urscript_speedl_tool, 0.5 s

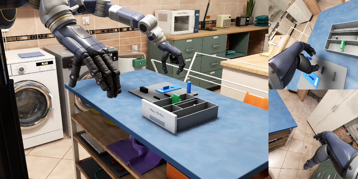R -93 187 570, 0 100 0, 90 0 -44, 96, tips 15 -12 123, 21 106 124, 4 106 125, -13 107 122, -28 104 102. L 169 318 1180, 1 100 1, -99 1 16, 39, tips 15 -20 125, 23 -74 126, 6 -74 126, -10 -41 63, -21 -39 58. Base. Camera 463, 0 32 95, 100 1 0

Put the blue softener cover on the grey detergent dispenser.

speedl(in_tool([-0.001, 0.001, 0.001, 0.00, 0.00, 0.00]), a=5) # right
rq_move(0) # right
set_thumb([0.000, 0.000, 0.000]) # right
set_index([0.000, 0.000, 0.000]) # right
set_middle([0.000, 0.000, 0.000]) # right
set_ring([0.000, 0.000, 0.000]) # right
set_little([0.000, 0.000, 0.000]) # right
speedl(in_tool([-0.152, 0.031, 0.005, -0.01, 0.02, 0.87]), a=5) # left
rq_move(151) # left
set_thumb([0.000, 0.000, 0.000]) # left
set_index([0.000, 0.000, 0.000]) # left
set_middle([0.000, 0.000, 0.000]) # left
set_ring([0.000, 0.000, 0.002]) # left
set_little([0.000, 0.000, 0.002]) # left
set_base([0.000, 0.000, 0.000])
